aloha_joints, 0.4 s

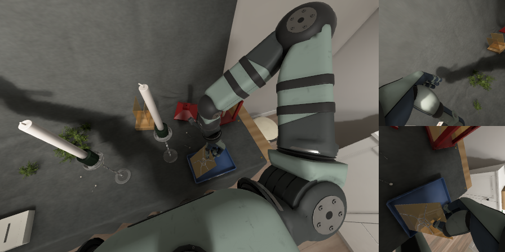R joints 126 23 39 136 50 -21 86, 271 -163 124, -37 46 -81, -2 -87 -49, 0, tips 13 34 103, 20 43 105, 4 43 104, -9 36 47. L joints 167 40 -39 42 -64 -76 0, 419 554 519, 0 0 -100, -98 19 0, 81, tips 13 10 103, 18 -89 104, 3 -90 105, -11 -90 102. Torso joints 769. Base. Head -20 59. Camera 118 -21 687, 48 -18 -86, -34 -94 0
[2.912, 0.698, -0.682, 0.735, -1.116, -1.318, 0.005, 1.00, 0.013, 0.010, 0.103, 0.018, -0.089, 0.104, 0.003, -0.090, 0.105, -0.011, -0.090, 0.102, 2.207, 0.406, 0.687, 2.378, 0.877, -0.362, 1.504, 0.00, 0.013, 0.034, 0.103, 0.020, 0.043, 0.105, 0.004, 0.043, 0.104, -0.009, 0.036, 0.047, 0.769, 0.000, 0.000, 0.000, -0.348, 1.030]

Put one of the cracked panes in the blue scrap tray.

[2.913, 0.698, -0.682, 0.735, -1.116, -1.318, 0.005, 1.00, 0.013, 0.010, 0.103, 0.018, -0.089, 0.104, 0.003, -0.089, 0.105, -0.011, -0.090, 0.102, 2.194, 0.402, 0.681, 2.375, 0.873, -0.347, 1.504, 0.00, 0.017, 0.063, 0.087, 0.016, 0.028, 0.097, 0.004, 0.030, 0.097, -0.009, 0.036, 0.047, 0.769, 0.000, 0.000, 0.000, -0.347, 1.030]
